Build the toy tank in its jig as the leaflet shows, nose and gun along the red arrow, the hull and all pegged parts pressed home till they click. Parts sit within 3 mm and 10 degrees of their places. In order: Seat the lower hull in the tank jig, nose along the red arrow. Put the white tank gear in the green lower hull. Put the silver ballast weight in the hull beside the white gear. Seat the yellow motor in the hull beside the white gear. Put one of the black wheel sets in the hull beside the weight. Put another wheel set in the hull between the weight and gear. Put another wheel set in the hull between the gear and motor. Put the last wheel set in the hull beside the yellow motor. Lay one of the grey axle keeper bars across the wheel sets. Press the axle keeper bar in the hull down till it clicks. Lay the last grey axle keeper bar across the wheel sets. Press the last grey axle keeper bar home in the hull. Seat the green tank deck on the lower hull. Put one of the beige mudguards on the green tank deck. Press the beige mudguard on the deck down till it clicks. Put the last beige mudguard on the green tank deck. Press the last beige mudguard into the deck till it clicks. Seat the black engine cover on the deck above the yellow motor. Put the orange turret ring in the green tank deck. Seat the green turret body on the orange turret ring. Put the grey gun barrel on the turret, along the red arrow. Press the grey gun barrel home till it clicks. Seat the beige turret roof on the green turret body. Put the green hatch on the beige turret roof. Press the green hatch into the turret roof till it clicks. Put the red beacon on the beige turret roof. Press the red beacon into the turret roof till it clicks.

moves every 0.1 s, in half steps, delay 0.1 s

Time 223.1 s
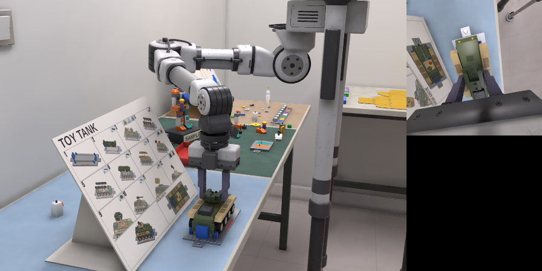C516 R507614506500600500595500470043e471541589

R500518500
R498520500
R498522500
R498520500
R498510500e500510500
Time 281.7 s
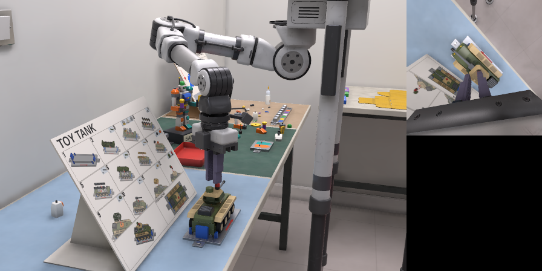C516 R506604509500600498564499423016e473526592

R498504502
hold
hold
R500488500
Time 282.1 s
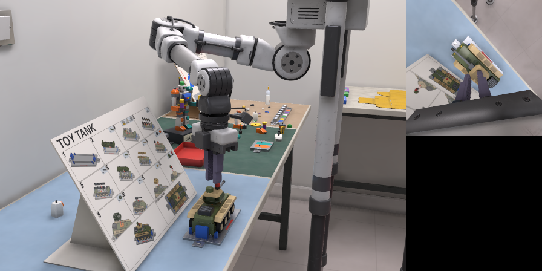C516 R506604509500600499564499423016e473526592

R500468502502500500540
R505434503500500500540
R511412508500500500540
R520406515500500500540
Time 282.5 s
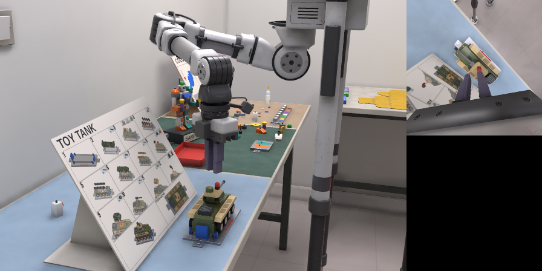C516 R507596510500600499564500423022e474523593

R525418519502500500540
R523438517500500500537
R516456514
R512472510
